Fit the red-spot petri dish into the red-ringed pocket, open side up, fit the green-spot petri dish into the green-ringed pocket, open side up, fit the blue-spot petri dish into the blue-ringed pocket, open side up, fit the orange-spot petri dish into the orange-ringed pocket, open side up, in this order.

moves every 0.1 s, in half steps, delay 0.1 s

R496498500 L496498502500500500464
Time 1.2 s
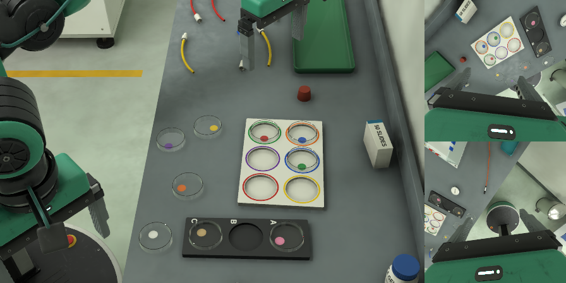C545 R448645343499600500425499434110e360602315 L519655453499600500425499434110e480613537

L498504504498500498500
L497516506496502498500
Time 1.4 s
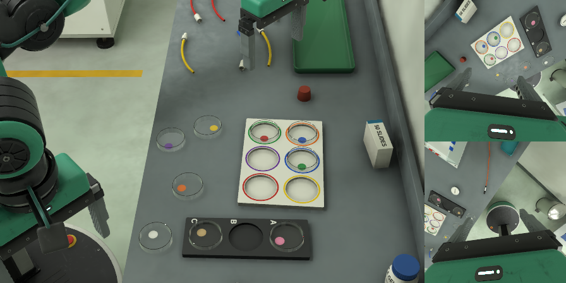C545 R448645343499600500425499434110e360602315 L519655453500600500425500434085e480614537

R498498502 L495532510494504497500
L494546513494506495500e502566522
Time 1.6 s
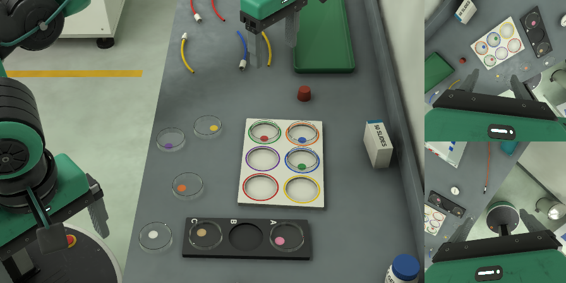C545 R448645343499600500425499434110e360602315 L518659454500600498424499435074e481620539

L492556515495506493500e485530527
L490568519493506493500e462474532
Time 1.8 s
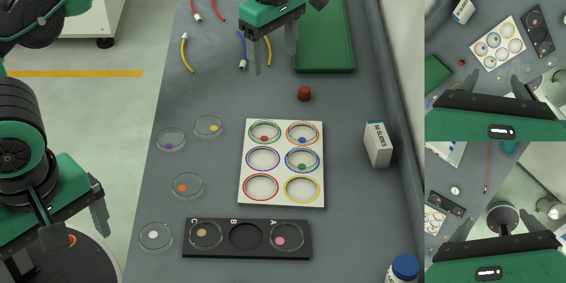C545 R449645343499600500425499434110e360602315 L518665455502600495423499437074e479624542

L489580525493506493500e452452533
L489590527491506493500
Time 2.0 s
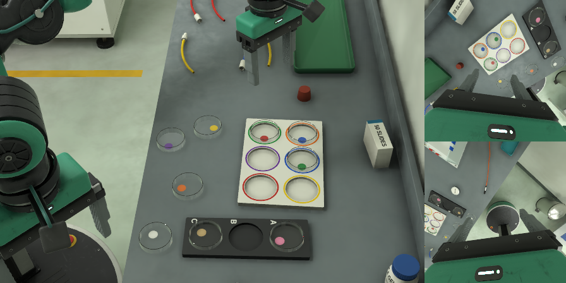C545 R448645343499600500424499434110e360602315 L517674458505600492421499438074e474619546

L491596527491508493500
L493596523491508493500
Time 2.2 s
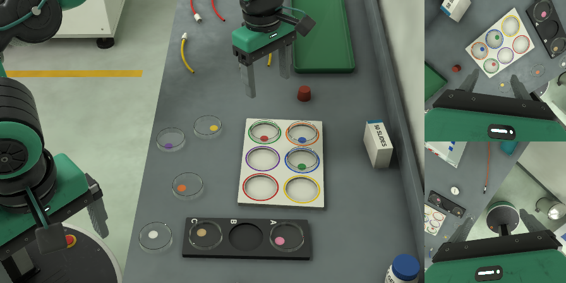C545 R448645343499600500424499434110e360602315 L517684461507599489419499441074e470615549

L494596519491506493500
L492588515491506493500
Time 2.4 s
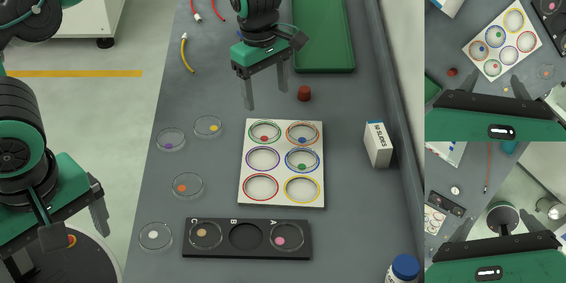C545 R448645343499600500425499434110e360602315 L516695463509598485418499443074e468614549

L493576511491506493500
L495554506493506493500
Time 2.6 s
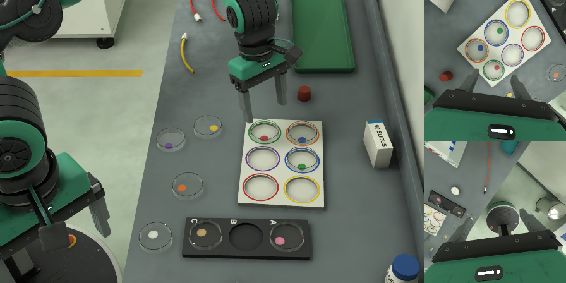C545 R448645343499600500425499434110e360602315 L516704464511598481417499445074e468614550

L498534502494504495500
L498516500
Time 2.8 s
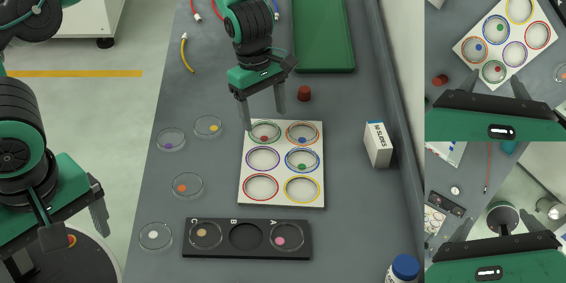C545 R448645343499600500425499434110e360602315 L516708464513597479416499446074e468614550

hold
hold
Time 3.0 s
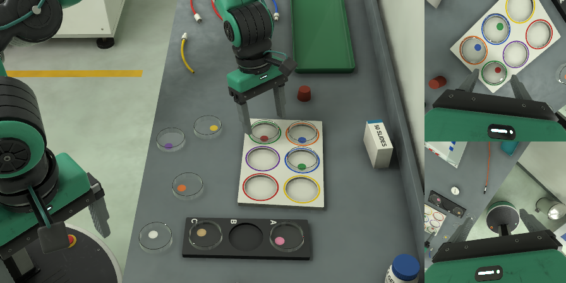C545 R448645343499600500425499434110e360602315 L516709464513597479416499446074e468614550

hold
hold
hold
L496496500
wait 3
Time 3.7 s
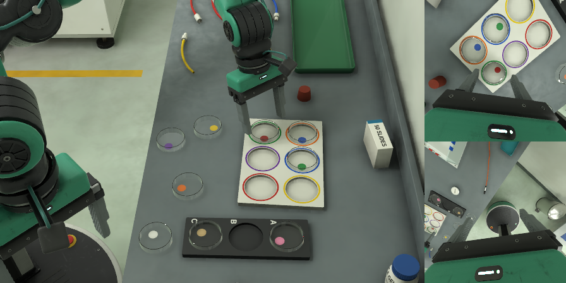C545 R448645343499600500425499434110e360602315 L516708464513597479416499446074e468614550

L500508500500502500500
L502516498
L502520500
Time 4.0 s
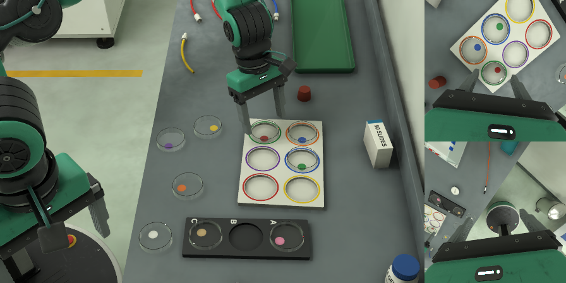C545 R448645343499600500425499434110e360602315 L516710464512597479415499447074e469616549

L500518500500500498500
L496512500
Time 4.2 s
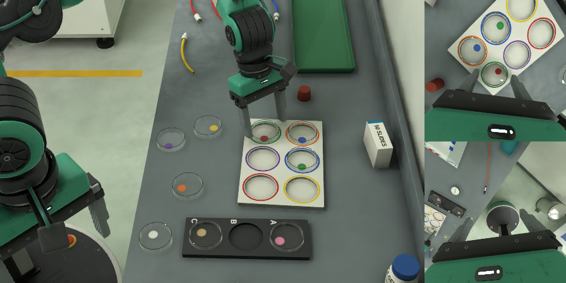C545 R448645343499600500425499434110e360602315 L516712464512597479415499447074e470616549

L496506500
hold
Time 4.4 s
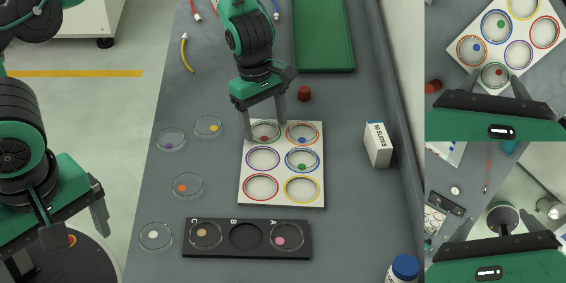C545 R448645343499600500425499434110e360602315 L516713464513597479415500447074e470617549

hold
L498498500500500500482
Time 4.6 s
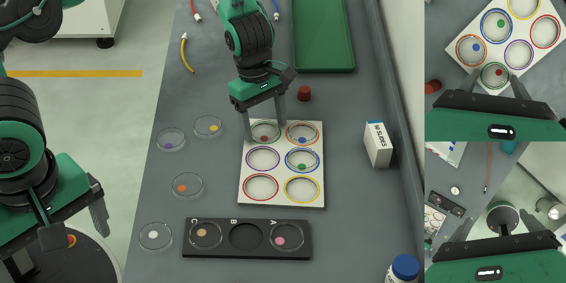C545 R448645343499600500425499434110e360602315 L516714464513597479415500447074e470617549

hold
hold
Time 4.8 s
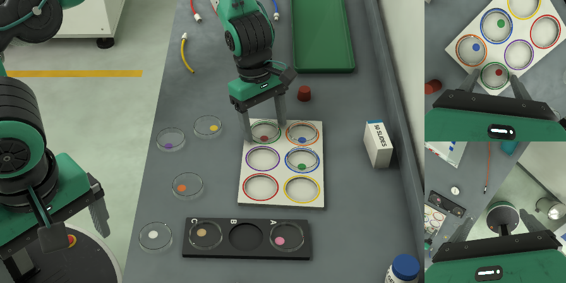C545 R448645343499600500425499434110e360602315 L516714464513597479415499447059e470617549

hold
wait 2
L498488502
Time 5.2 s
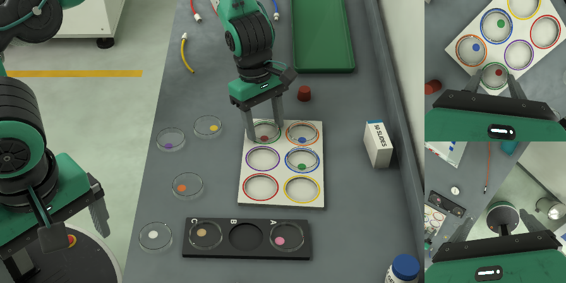C545 R448645343499600500425499434110e360602315 L516714464513597479415499447059e470617549

L496476500
L496462485502500500500
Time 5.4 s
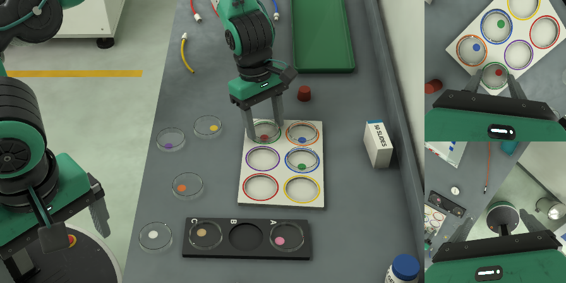C545 R448645343499600500425499434110e360602315 L516712464513597479415499447059e469616549

L494456465
L491466437504500502500
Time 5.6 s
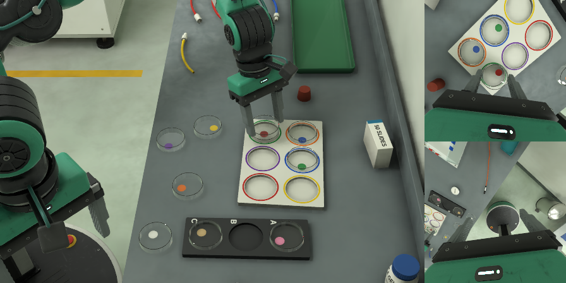C545 R448645343499600500425499434110e360602315 L516708462513597480415500447059e470616549

L488480410506500505500
L487494398506500505500
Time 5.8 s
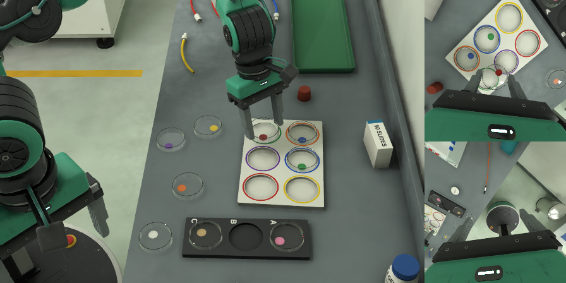C545 R448645343499600500424499434110e360602315 L515705451511598482415499447059e477626545

L487500398506498503500
L488504406506498503500
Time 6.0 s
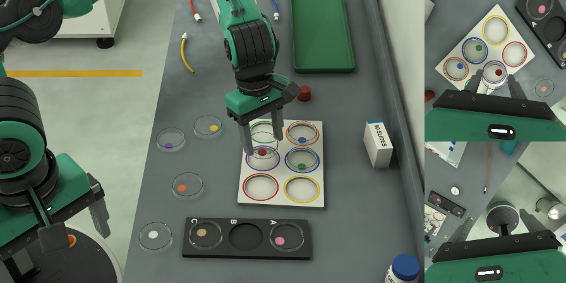C545 R449645343499600500425499434110e360602315 L514705440509598484415499447059e485642539

L489508418504500502500e547626421
L490514445504500502500
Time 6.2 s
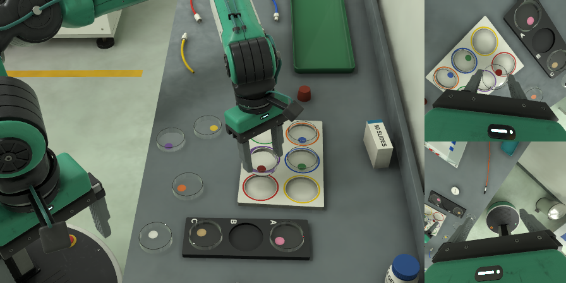C545 R448645343499600500425499434110e360602315 L513706431508599486415499447059e490656531

L491516471
L495510489
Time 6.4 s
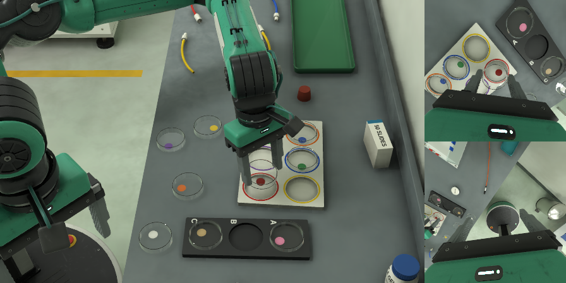C545 R448645343499600500425499434110e360601315 L512708428507599487416499446059e491661526

hold
L498498500
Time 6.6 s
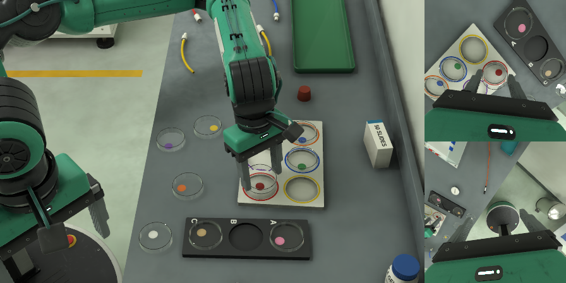C545 R448645343499600500424499434110e360601315 L512709427507599487415499447059e492661526

hold
hold
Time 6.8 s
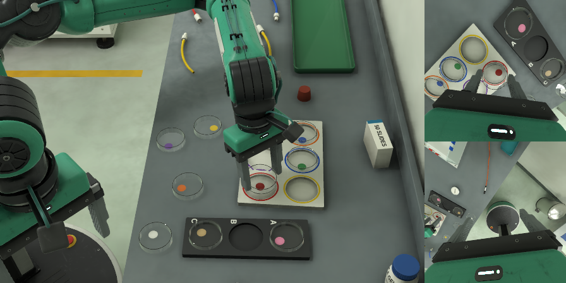C545 R448645343499600500424499434110e360601315 L512709427507599487415499447059e492662526

L496504500502500500500
L496510500
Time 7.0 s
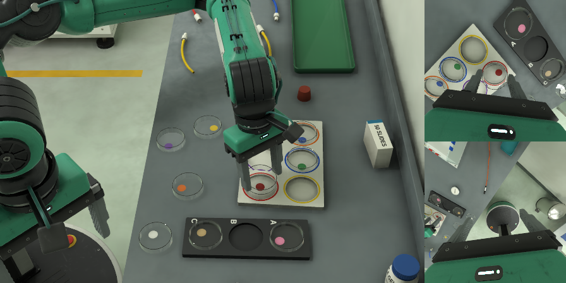C545 R448645343499600500425499434110e360601315 L512709427507599487415499447059e492662526

L498512500502500500500
L498512502
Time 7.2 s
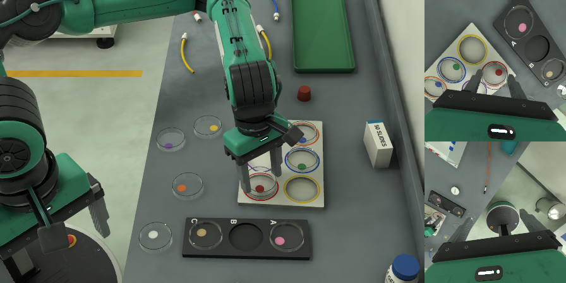C545 R448645343499600500425499434110e360601315 L512711427507599488415500447059e492663525

L498508500498500498500
L498506500494500495500
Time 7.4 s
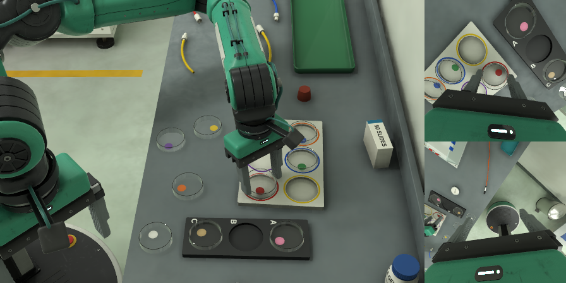C545 R448645343499600500425499434110e360601315 L512712427508599488415500447059e492663526

L496504500493500493500
L496502502491500493500
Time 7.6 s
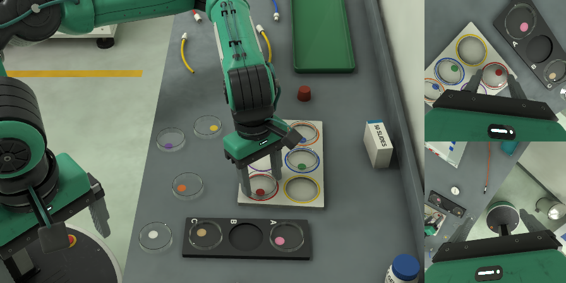C545 R448645343499600500425499434110e360601315 L512713427510598485415500447059e491662527

L496502502490500495500
L498502502492500495500
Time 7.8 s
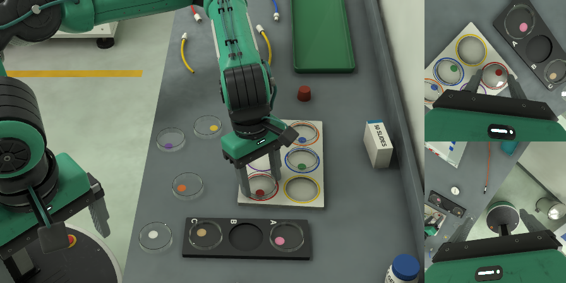C545 R448645343499600500425499434110e360601315 L512714427512598482416500446059e490659529

hold
L498498500498500500500
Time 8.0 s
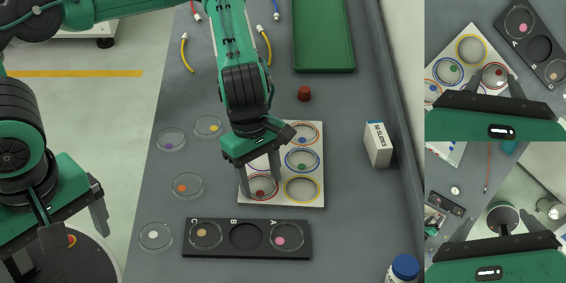C545 R448645343499600500425499434110e360601315 L512714427513597480416500446059e490658530

hold
hold
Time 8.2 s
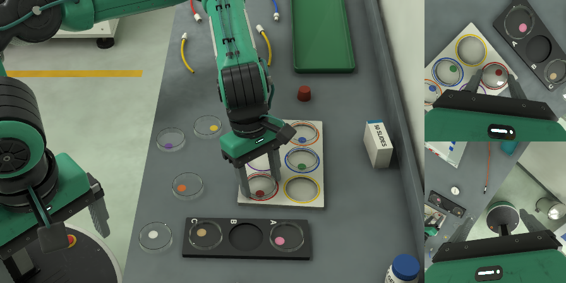C545 R448645343499600500425499434110e360601315 L512714427513597479416500447059e490658530

L498496502500500500515
hold
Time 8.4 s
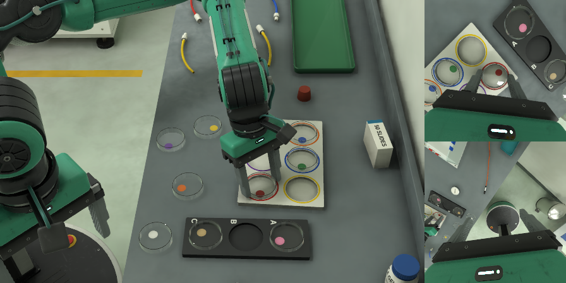C545 R448645343499600500425499434110e360601315 L512714427513597479416500447060e490658530

hold
hold
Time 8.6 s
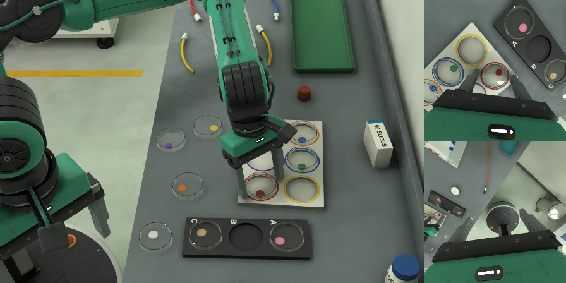C545 R448645343499600500425499434110e360601315 L512714427513597479416500447074e489658530

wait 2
L496486500
L500474502
